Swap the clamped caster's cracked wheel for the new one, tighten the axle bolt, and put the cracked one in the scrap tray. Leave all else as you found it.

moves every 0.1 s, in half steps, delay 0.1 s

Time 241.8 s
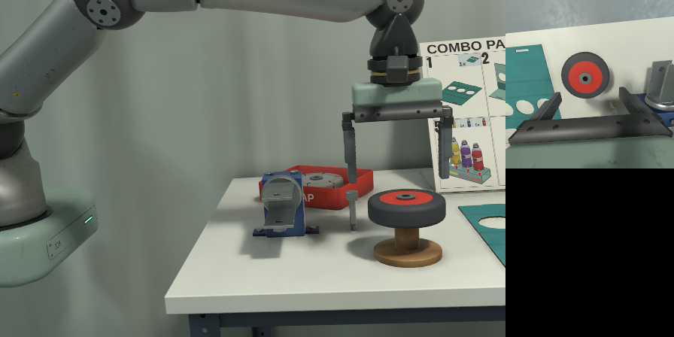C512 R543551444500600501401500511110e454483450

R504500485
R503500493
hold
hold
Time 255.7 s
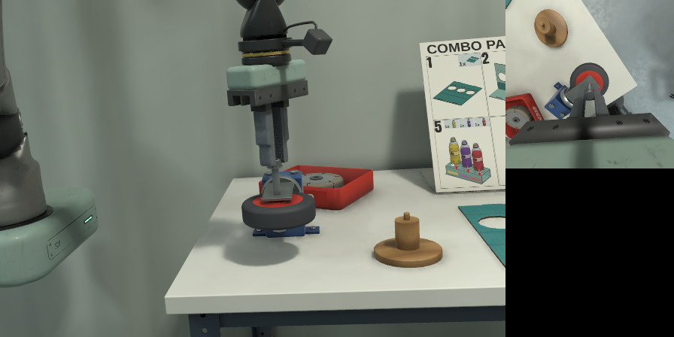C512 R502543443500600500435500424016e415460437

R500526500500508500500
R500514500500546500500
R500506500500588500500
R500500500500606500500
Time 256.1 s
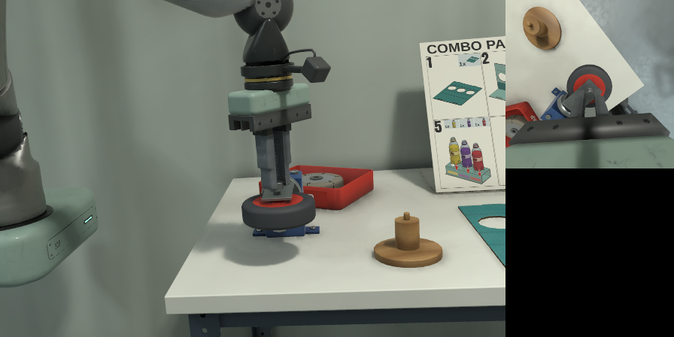C512 R502550443500600500425500434016e417461437

R500500500500610500500e509476535
R500500500498610501500
R500500500498610501500
R500500500500610500500
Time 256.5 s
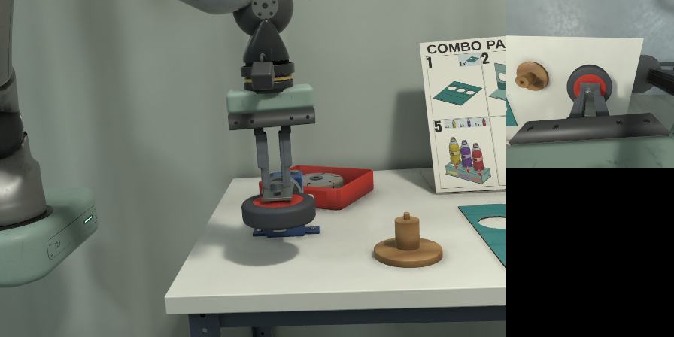C512 R502550443500600500401500510016e419455445

R500500500500610500500
R500500500498610501500e511488531
R500500500498610501500
R500500500500610500500
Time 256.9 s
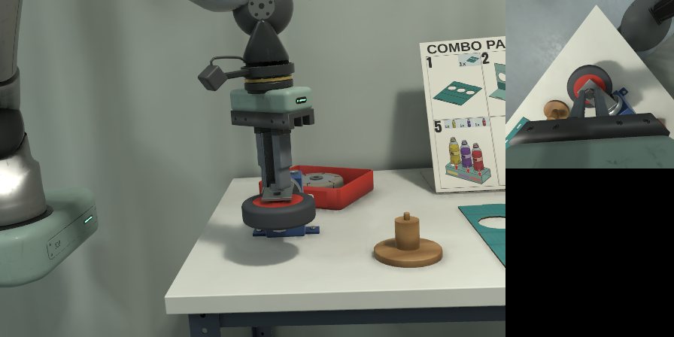C512 R502550443500600500441500581016e421452453

R500500500500610500500
R500500500500610500500
R500500500500610500500
R500500500500610500500e509494521
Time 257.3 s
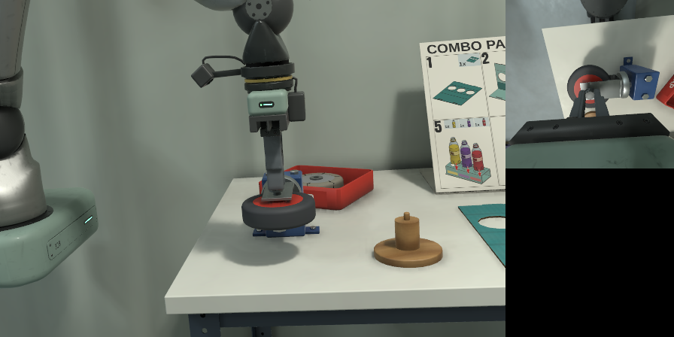C512 R502550443500600500521500598016e423449460

R500500500500610500500
R500500500500610500500
R500500500500610500500
R500500500500610500500
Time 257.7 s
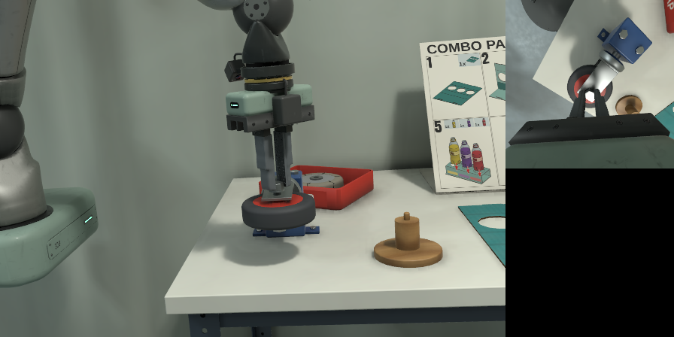C512 R502550443500600500587500550016e426448465

R500500500500610500500
R500500500500610500500
R500500500500610500500e507498517
R500500500500610500500
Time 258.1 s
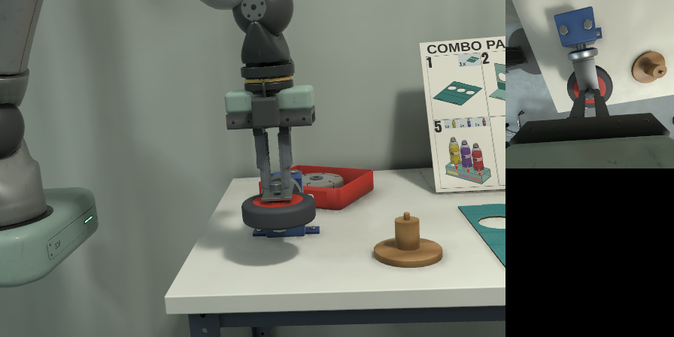C512 R502550443500600500595500469016e428447471

R500500500500602500500
R500500500500564500500
R500500500500522500500
R500500500500504500500
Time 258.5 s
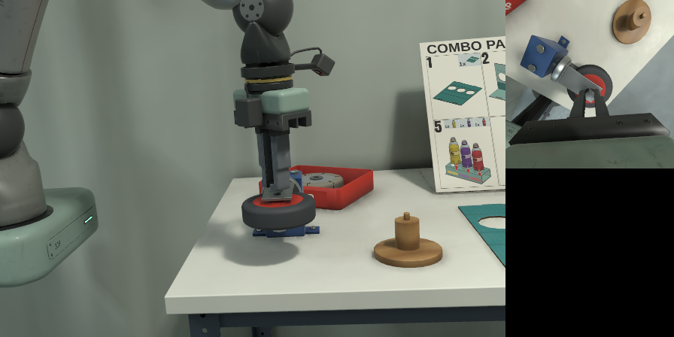C512 R502550443500600500554500416016e429447475

hold
R500500500500500500512
hold
hold
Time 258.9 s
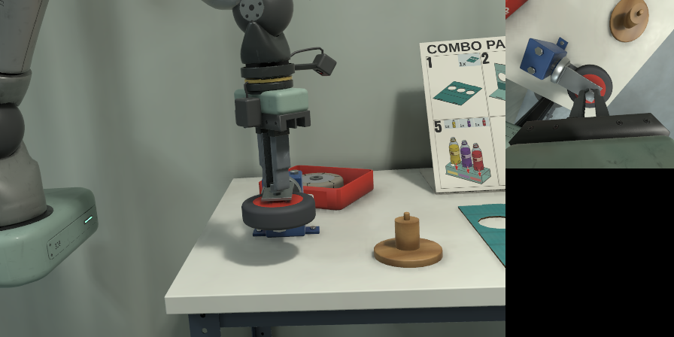C512 R502550443500600500552500415021e429447475

hold
R500500500500492500500
R500500500500456500500
R500500500500416500500
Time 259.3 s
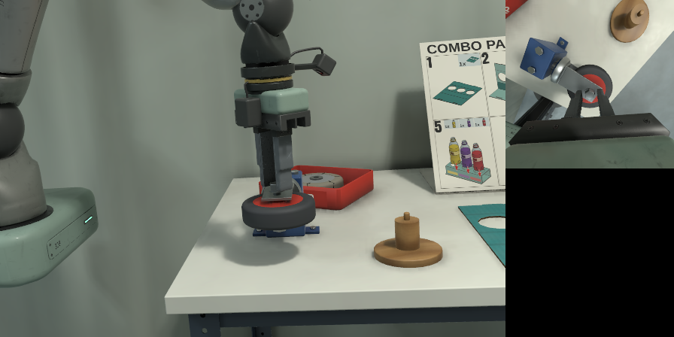C512 R502550443500600500554500416028e429447475

R500500500500400500500
R500500500500396500500e490502473
R500500500500396500500
R500500500500396500500
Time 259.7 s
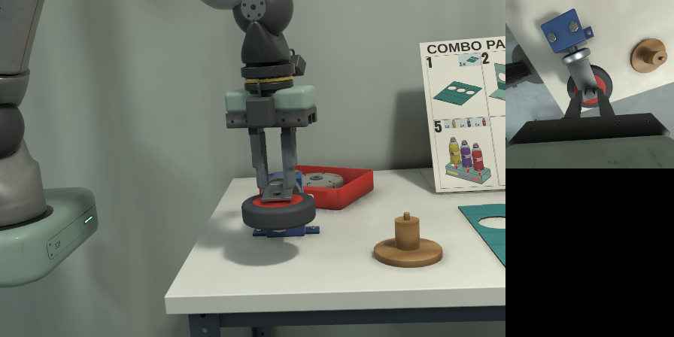C512 R502550443500600500596500471028e428447470

R501500502500396500500
R500500500500394500500
R499500498500394500500
R500500500500396500500e490508471
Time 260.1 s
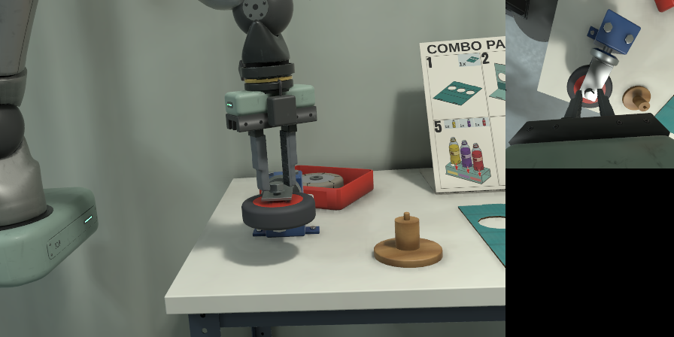C512 R502550443500600500588500548028e426448466

R500500500501396502500
R500500500500396500500
R501500502500396500500
R500500500500396500500
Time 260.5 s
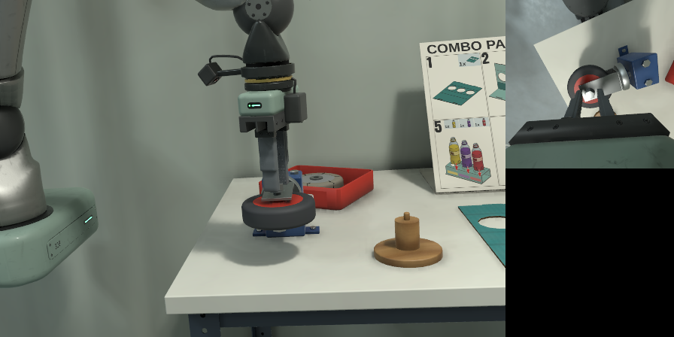C512 R502550443500600500527500596028e423449460

R499502498500396500500e488512467
R498500501500396500500
R500500500500396500500
R502500499500396500500
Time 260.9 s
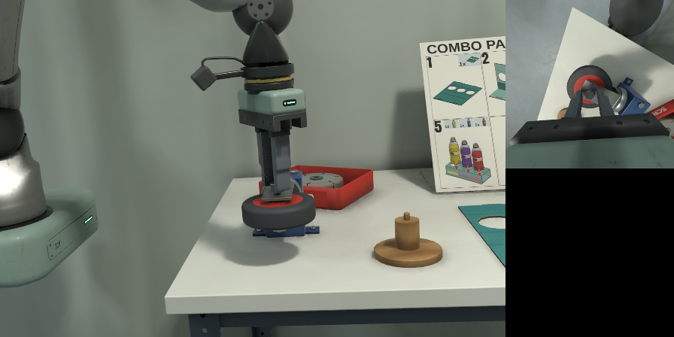C512 R502550443500600500450500587028e421451454

R499500498500396500500
R500500500500398500500e487518463
R501500502500416500500
R500502500500440500500
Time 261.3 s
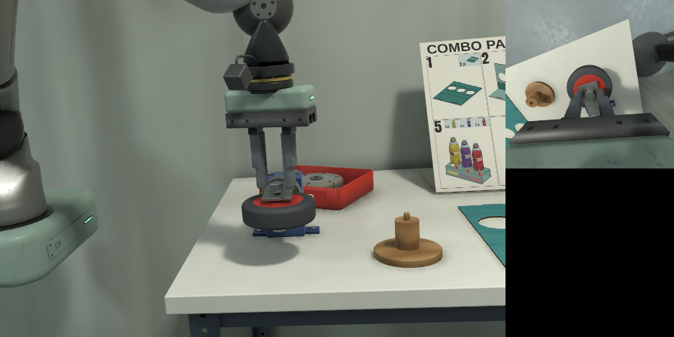C512 R502550444500600500403500526028e419455447

R500500500500466500500
hold
R500500500
R500500500500502500472
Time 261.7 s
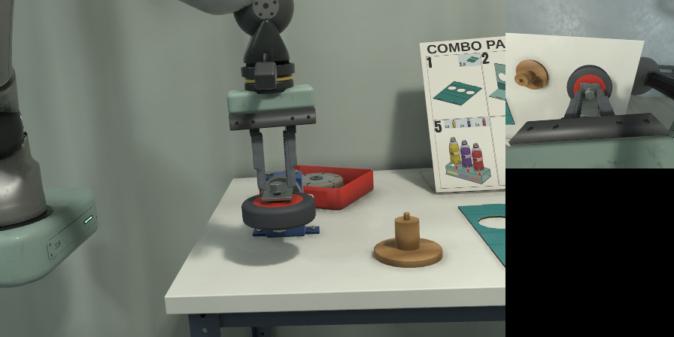C512 R502550443500600500400500497028e418456444

R500500500
hold
hold
R500500500500508500500
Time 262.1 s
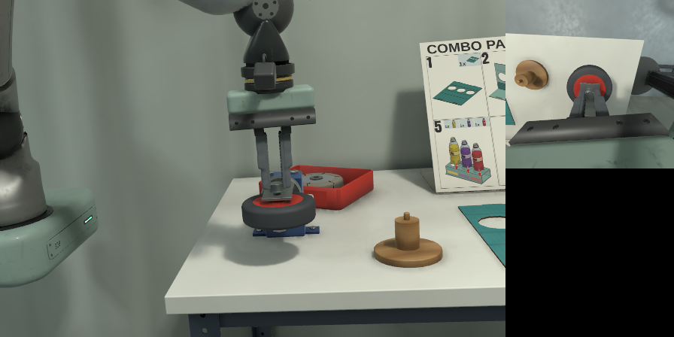C512 R502550443500600500400500498016e419456444

R500500500500546500500
R500500500500588500500
R500500500500606500500
R500500500500610500500e511484531
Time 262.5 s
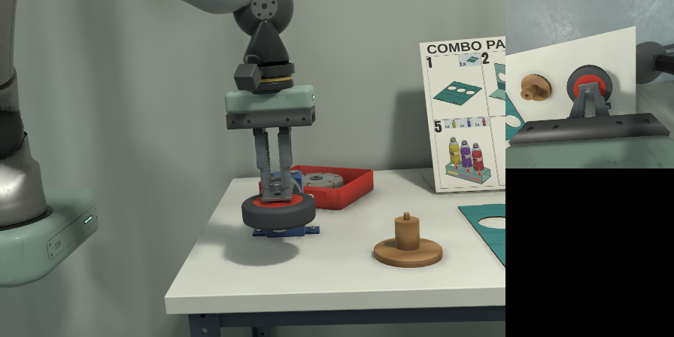C512 R502550443500600500405500532016e420454447

R500500500500610500500
R500500500500610500500
R500500500500610500500
R500500500500610500500
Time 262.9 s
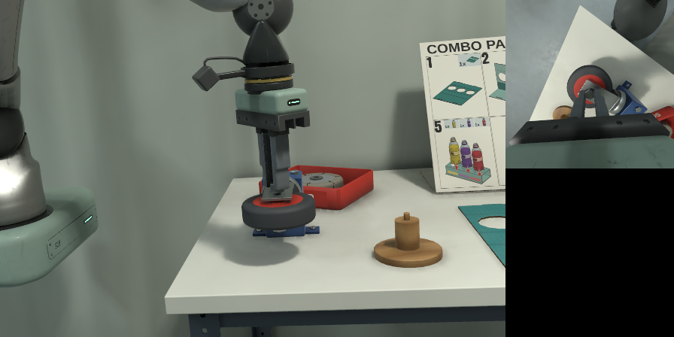C512 R502550443500600500460500591016e422451455

R500500500500610500500e509494525
R500500500500610500500
R500500500500610500500
R500500500500610500500
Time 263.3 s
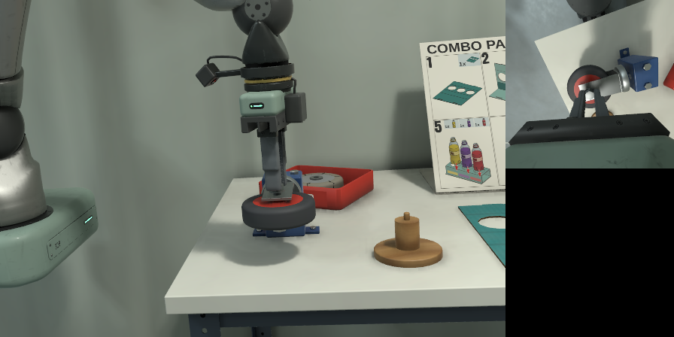C512 R502550443500600500541500591016e424449461

R500500500500610500500
R500500500500610500500
R500500500500610500500e509498518
R500500500500610500500
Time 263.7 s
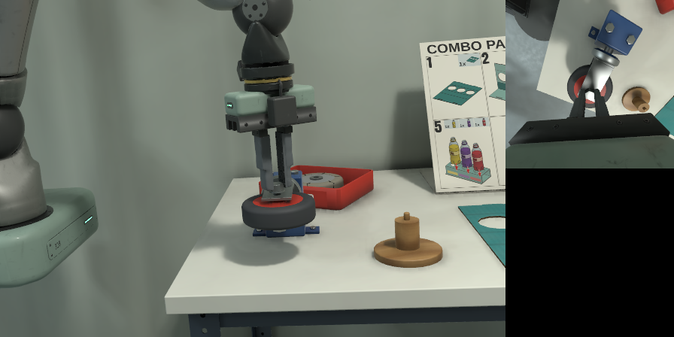C512 R502550443500600500595500531016e426448467

R500500500500610500500
R500500500500610500500
R500500500500610500500
R500500500500610500500
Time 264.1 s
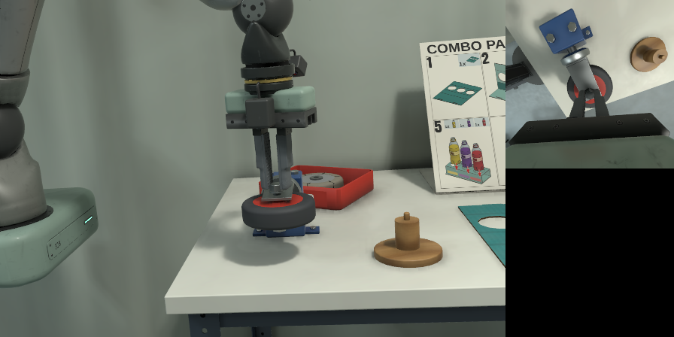C512 R502550443500600500587500450016e428447472

R500500500500610500500
R500500500500602500500e509500513
R500500500500564500500
R500500500500522500500
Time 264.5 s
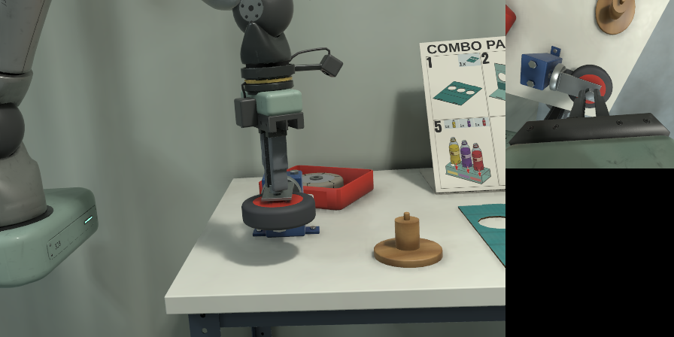C512 R502550443500600500523500403016e430447477

R500500500500504500500
hold
R500500500500500500512
hold
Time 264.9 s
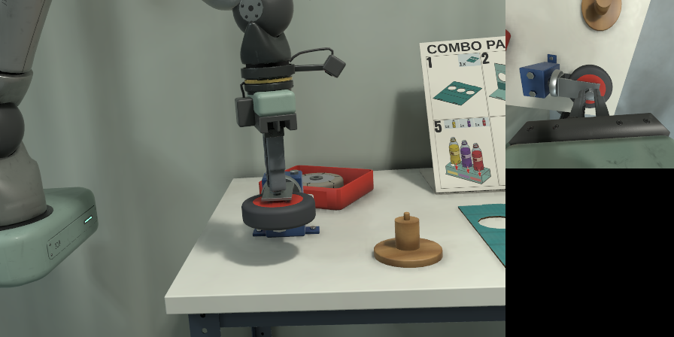C512 R502550443500600500513500401016e431447477

hold
hold
R500500500500492500500
R500500500500454500500
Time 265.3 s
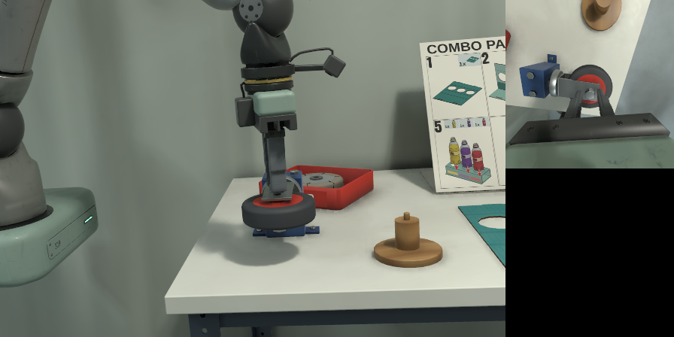C512 R502550443500600500513500401028e431447477

R500500500500412500500
R500500500500392500500
R500500500500390500500
R500500500500390500500
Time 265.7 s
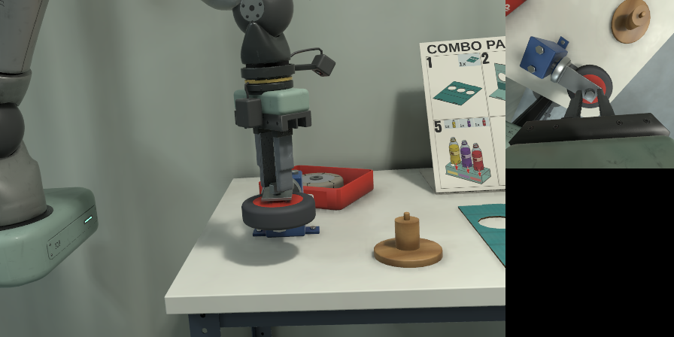C512 R502550443500600500563500423028e429447474

R500502500500390500500e488504472
R500502500501390502500
R500500500501390502500
R501498502500390500500
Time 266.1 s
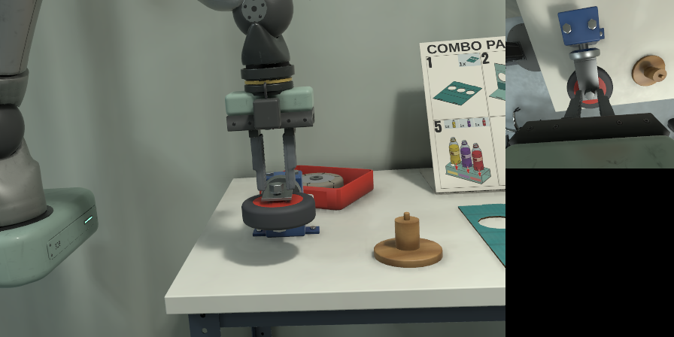C512 R502551443500600500600500495028e427448469

R500500500500390500500
R499500498500390500500
R500500500500390500500e486506468
R498500501500390500500
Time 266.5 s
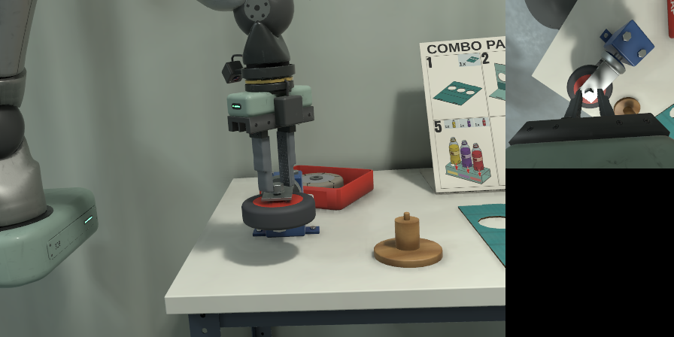C512 R502550443500600500571500571028e425448464

R499500498500390500500
R500500500500390500500
R500502500500390500500
R500500500500390500500
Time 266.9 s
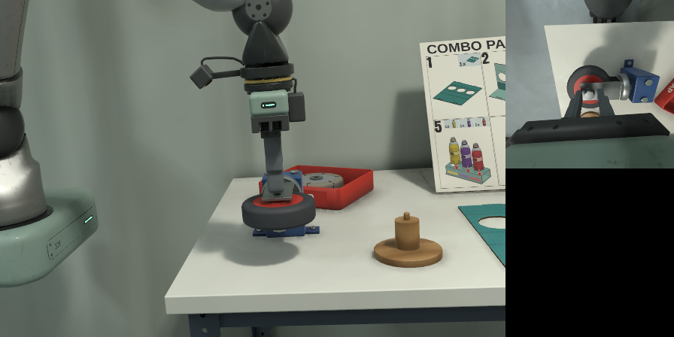C512 R502550443500600500494500600028e423450458

R500500500500390500500e488516464
R500500500500390500500
R502500499500390500500
R501500502500390500500
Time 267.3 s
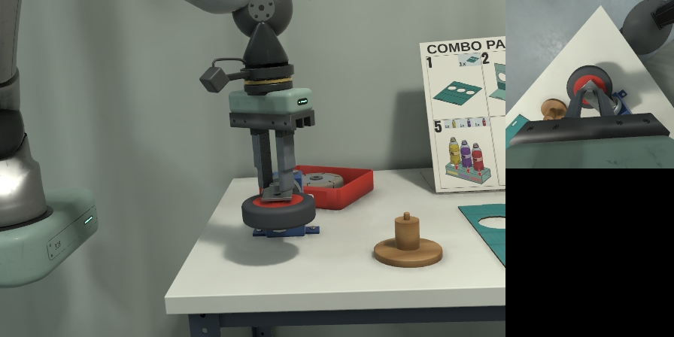C512 R502551443500600500422500563028e420453450

R500500500500390500500e490522459
R500500500500390500500
R500502500500394500500
R500502500500414500500
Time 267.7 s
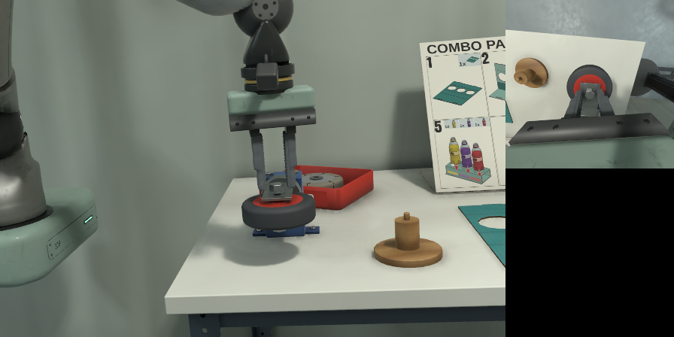C512 R502550443500600500401500484028e418457442

R500500500500438500500
R500500500500466500500
hold
hold
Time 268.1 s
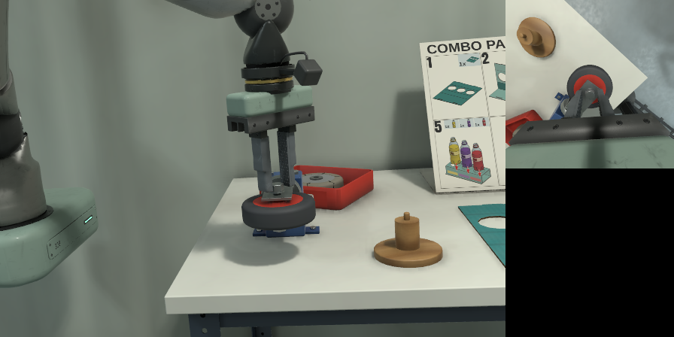C512 R502550443500600500421500439028e417460438

R500500500500502500472
hold
hold
hold
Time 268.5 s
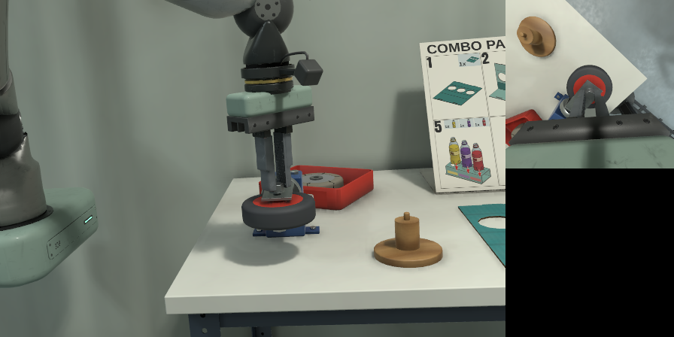C512 R502550443500600500421500439016e417460438

R500500500500508500500
R500500500500546500500
R500500500500588500500e508482526
R500500500500606500500
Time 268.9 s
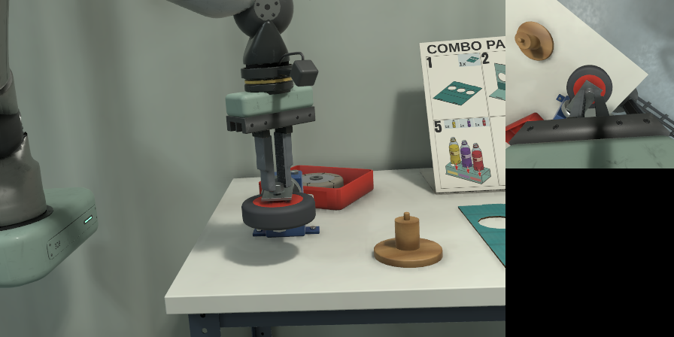C512 R502551443500600500412500452016e418459439

R500500500500610500500
R501500502500610500500
R501500502500610500500
R500500500500610500500e511486531
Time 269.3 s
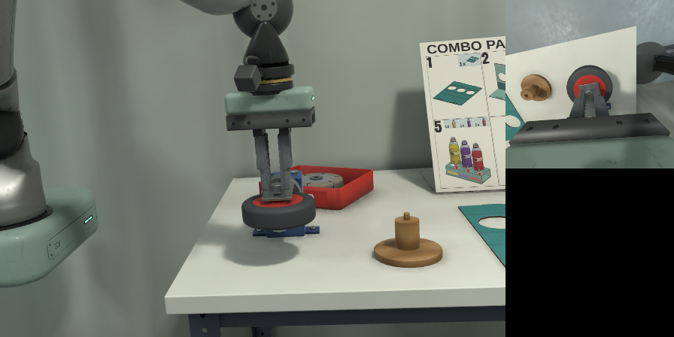C512 R502551443500600500405500531016e420454447

R500500500500610500500
R500500500500610500500
R501500502500610500500
R501500502500610500500
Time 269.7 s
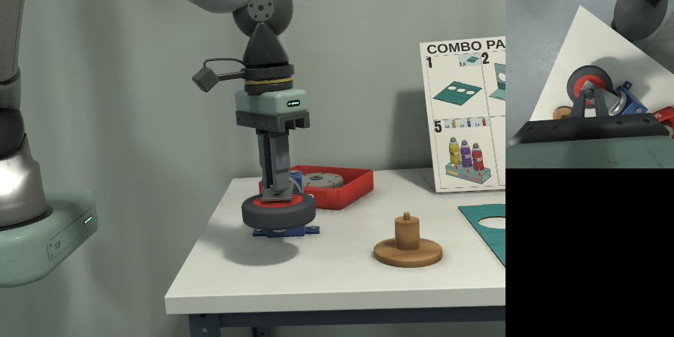C512 R502551443500600500460500592016e422451455

R500500500500610500500e511492524
R500500500500610500500
R500500500500610500500
R500500500500610500500
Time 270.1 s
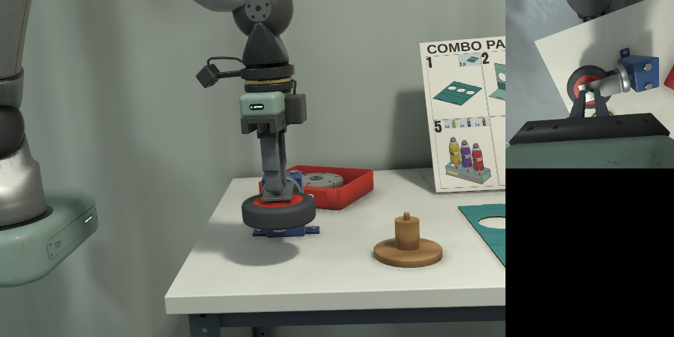C512 R502551443500600500541500591016e424449461

R500500500500610500500
R500500500500610500500
R500500500500610500500e508498519
R500500500500610500500
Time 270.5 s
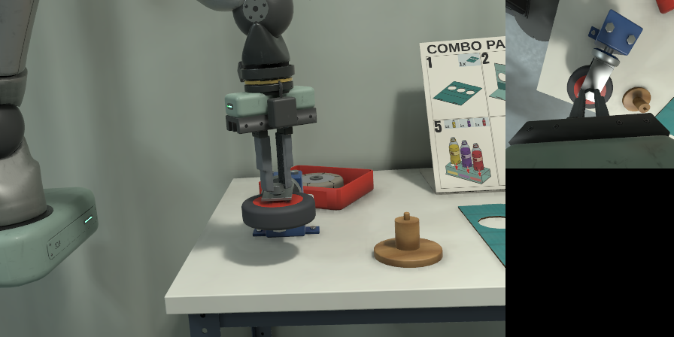C512 R502551443500600500595500530016e427448467

R500500500500610500500
R500500500500610500500
R500500500500610500500
R500500500500610500500
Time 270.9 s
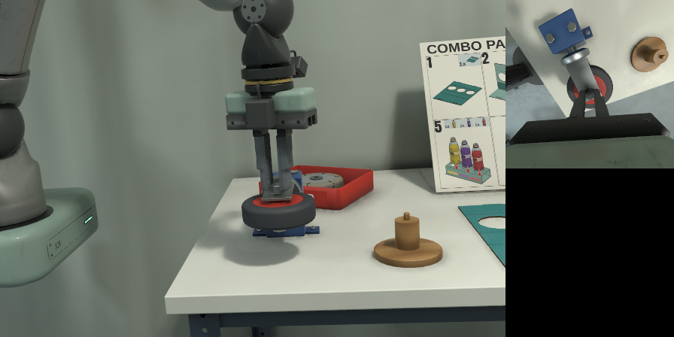C512 R502551443500600500586500450016e429447472

R500500500500610500500e508500516
R500500500500610500500
R500500500500602500500
R500500500500564500500
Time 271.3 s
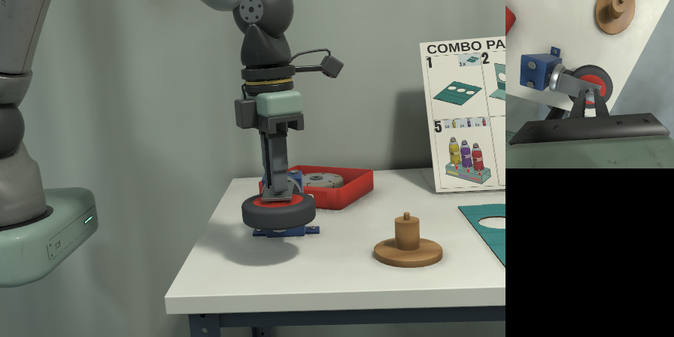C512 R502551443500600500521500402016e431447476

R500500500500522500500
R500500500500504500500
hold
hold
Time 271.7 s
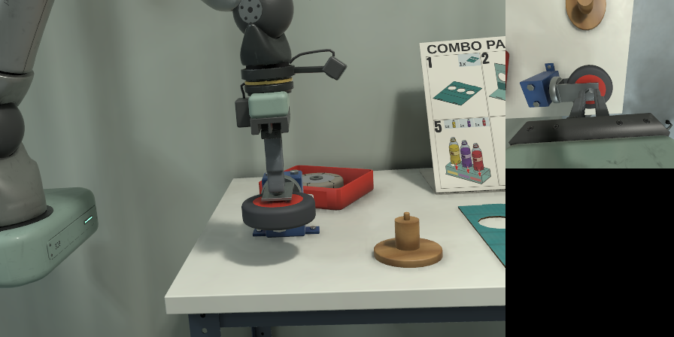C512 R502551443500600500492500400016e431447478

R500500500500500500512
hold
hold
hold
R500500500500492500500
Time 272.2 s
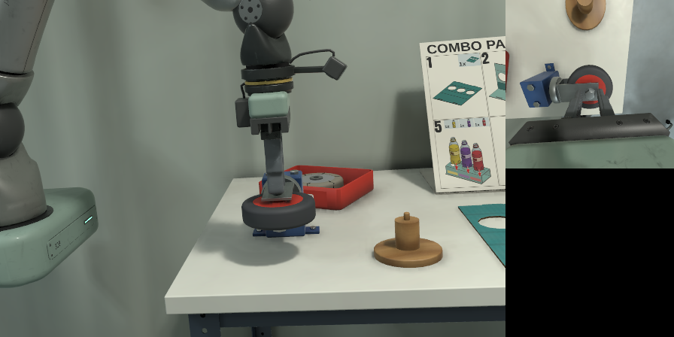C512 R502551443500600500492500400028e431447478

R500500500500452500500
R500500500500412500500
R500500500500394500500
R500500500500390500500e488500474
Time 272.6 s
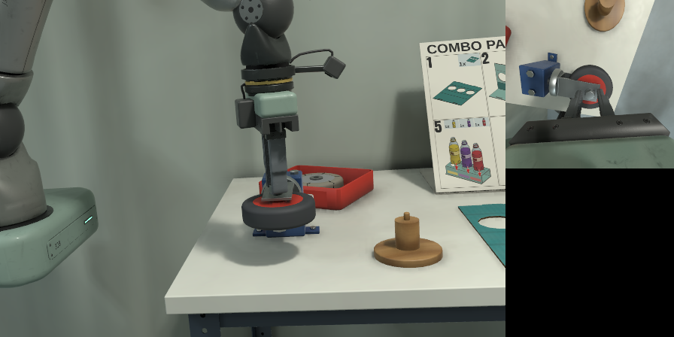C512 R502551443500600500526500404028e431447477

R500500500500390500500
R500500500500390500500
R500500500500390500500
R500500500500390500500
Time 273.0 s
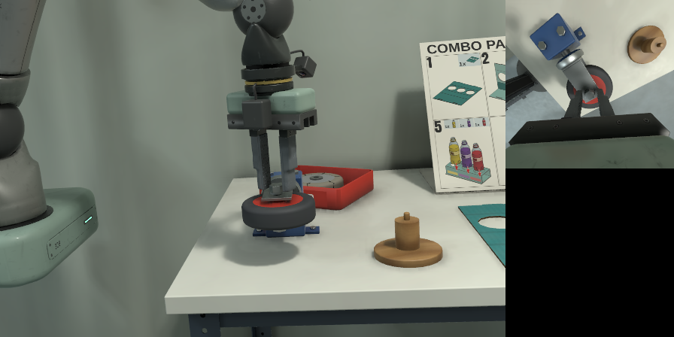C512 R502551443500600500589500455028e428447472

R500500500500390500500e488504472
R500500500500390500500
R499500498500390500500
R499500503501390502500
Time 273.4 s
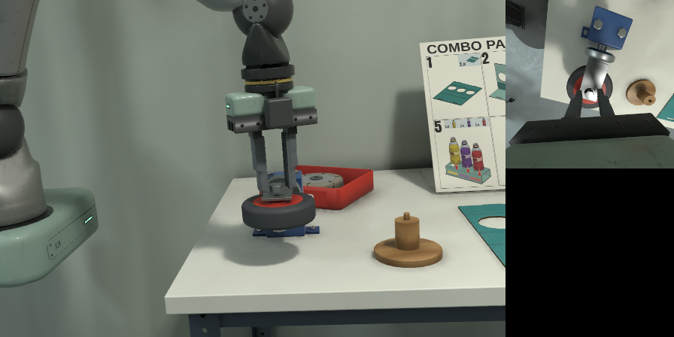C512 R502551443500600500593500536028e426448466

R500500500501390502500
R500502500500390500500e489508469
R500500500500390500500
R500500500500390500500
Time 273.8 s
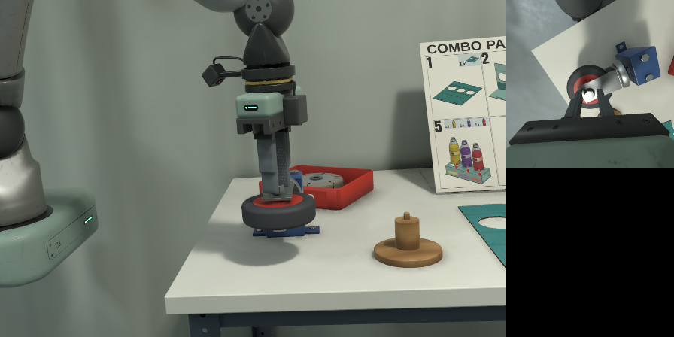C512 R502551443500600500536500593028e424449460

R500500500500390500500
R500500500500390500500
R500500500500390500500e488514464
R500502500500390500500
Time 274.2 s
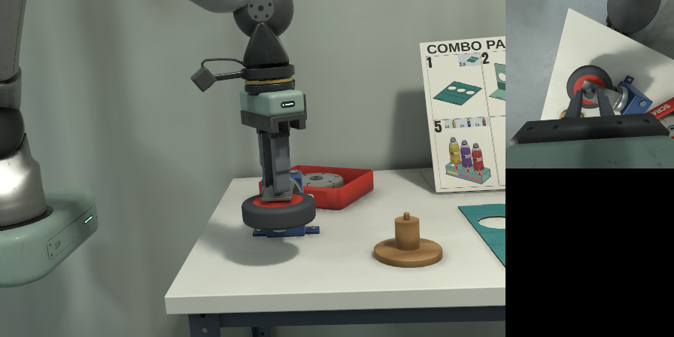C512 R502551443500600500454500589028e422451454

R500500500500390500500
R500500500500390500500
R500500500500390500500
R500500500500394500500e488524460
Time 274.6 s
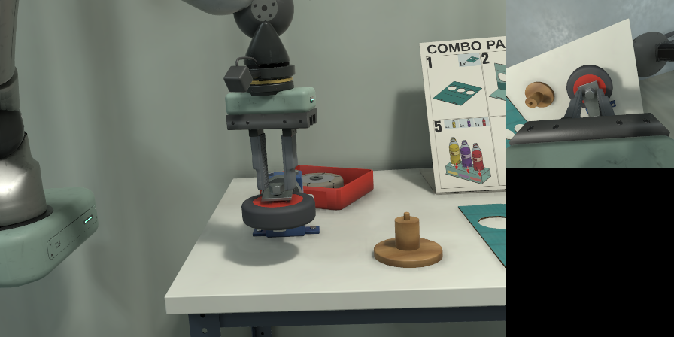C512 R502551443500600500403500526028e420454447

R500500500500412500500
R499500498500438500500
R501500502500468500500
R501502502500490500500
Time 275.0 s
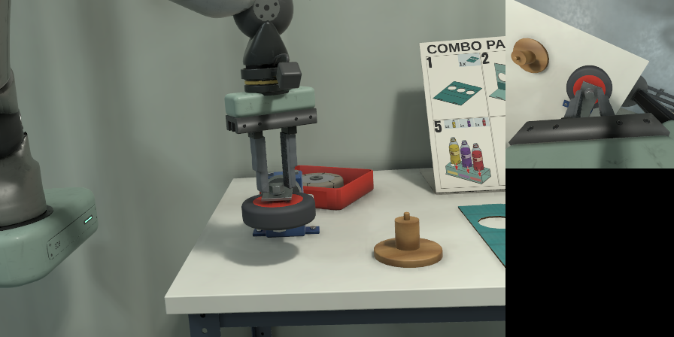C512 R502551443500600500408500461028e418459440

hold
R500500500500500500472
hold
hold
